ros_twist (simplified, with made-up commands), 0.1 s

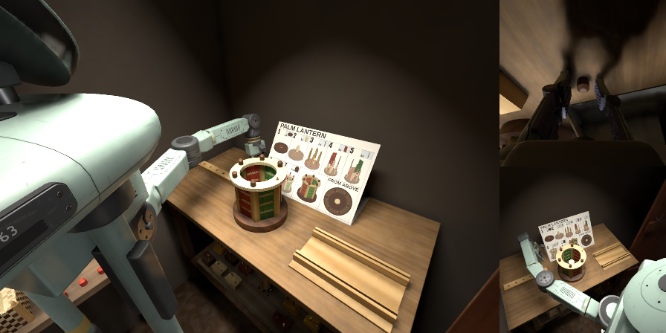R 858 -196 25, -20 -17 -97, 64 -77 0, 36. Base. Camera -72 -377 631, 83 21 -52, 20 -98 -7

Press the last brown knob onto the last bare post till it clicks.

twist: {linear: {x: 0.000, y: 0.003, z: 0.000}, angular: {x: 0.00, y: 0.00, z: 0.00}}
gripper: {position: 0.036}
cmd_vel: {linear: {x: 0.000, y: 0.000}, angular: {z: 0.00}}
